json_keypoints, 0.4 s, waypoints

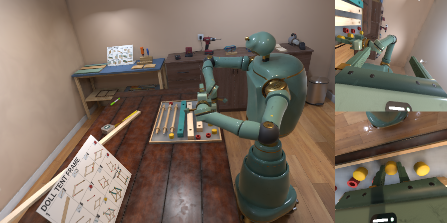R 373 -32 23, 0 0 -100, 0 100 0, 32. L 440 175 292, 0 -100 1, 1 1 100, 110. Base. Camera 447 1307 825, 15 -87 -48, -99 -11 -12
{"right": {"points": [373.2, -31.9, 142.6, 373.0, -57.6, 22.6, 373.0, -5.8, 22.6]}, "left": {"points": [439.4, 295.3, 290.9, 439.9, 176.0, 357.3, 439.2, 174.5, 227.3]}, "base": [0.0, 0.0, 0.000]}

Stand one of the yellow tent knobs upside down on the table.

{"right": {"points": [385.5, -55.2, 210.9, 378.6, -45.5, 89.7, 388.8, -6.1, 99.5]}, "left": {"points": [437.2, 217.3, 209.7, 437.6, 97.7, 244.1, 437.2, 96.9, 178.1]}, "base": [-0.1, 0.1, 0.000]}
